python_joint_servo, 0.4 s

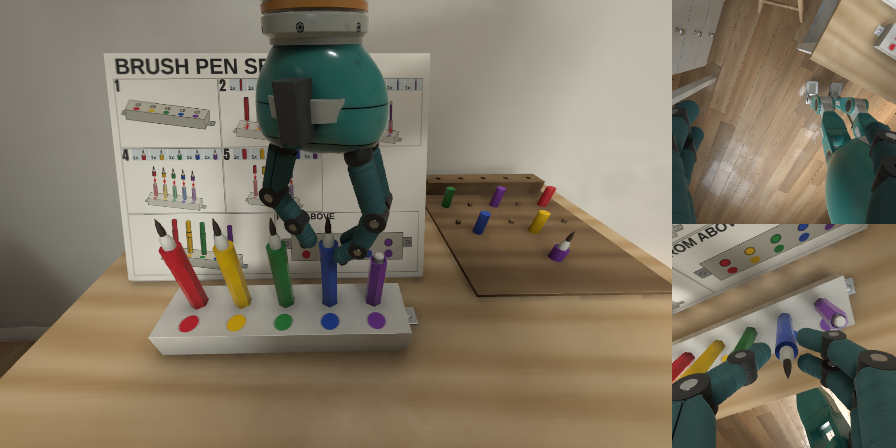R joints 80 50 -73 120 83 -87 -142, 353 -99 130, -1 -1 -100, -67 -74 2, 20, tips 0 -19 146, 12 18 147, -12 18 146. L joints 6 129 23 107 -47 94 -60, 313 358 418, 0 -1 -100, 1 -100 1, 126, tips 0 75 145, 12 -74 147, -12 -74 147. Torso joints 486. Base. Head -24 37. Camera 188 -35 277, 73 -33 -60, -41 -91 0
right.servo_j([1.404, 0.864, -1.275, 2.088, 1.455, -1.523, -2.470])
right.gripper.move(0.020)
right.move_thumb(0.000, -0.019, 0.146)
right.move_index(0.012, 0.018, 0.147)
right.move_middle(-0.012, 0.018, 0.146)
left.servo_j([0.100, 2.254, 0.393, 1.876, -0.814, 1.637, -1.053])
left.gripper.move(0.126)
left.move_thumb(0.000, 0.075, 0.145)
left.move_index(0.012, -0.074, 0.147)
left.move_middle(-0.012, -0.074, 0.147)
torso.move(0.486)
base.move(0.000, 0.000, 0.000)
head.move(-0.420, 0.640)

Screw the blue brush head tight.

right.servo_j([1.401, 0.866, -1.280, 2.093, 1.446, -1.512, -2.607])
right.gripper.move(0.018)
right.move_thumb(0.000, -0.016, 0.146)
right.move_index(0.012, 0.015, 0.147)
right.move_middle(-0.012, 0.016, 0.146)
